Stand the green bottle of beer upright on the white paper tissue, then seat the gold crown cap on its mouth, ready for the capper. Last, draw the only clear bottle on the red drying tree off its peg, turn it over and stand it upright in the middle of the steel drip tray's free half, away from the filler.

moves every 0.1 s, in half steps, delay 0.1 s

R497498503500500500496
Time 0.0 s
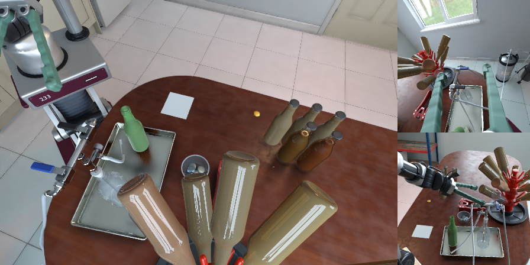C559 R426573312508546412400505494096e356494414

R503504510
R508514518502500501494
R516534532
R524552545504500501495
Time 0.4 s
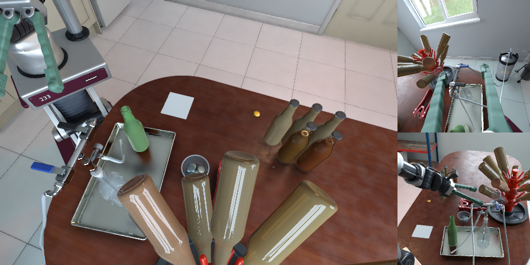C559 R428577316508547412400504494087e358494413

R532564557506498502500
R535568560506498502494
R533572561505498504500
R533572561505498504495
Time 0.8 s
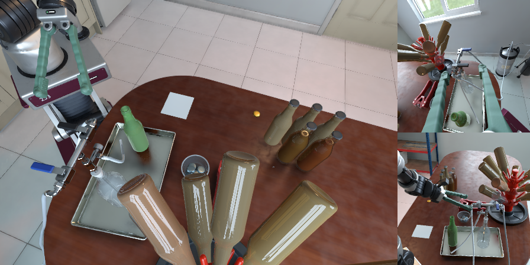C559 R435590326508550414400503492076e367494410

R534574564507498503500
R534574564507498503494
R532572563506498502500
R532572563506498502500
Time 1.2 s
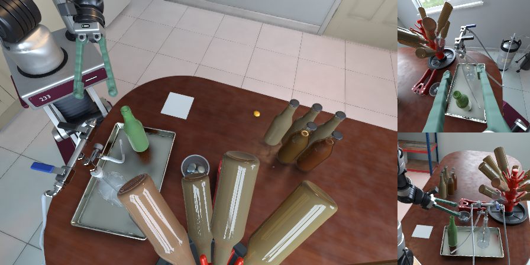C559 R442606339508553416400501491065e385496405

R530572562506496502500
R528568557506496502500
R522558549506496502500
R515540535504498501497
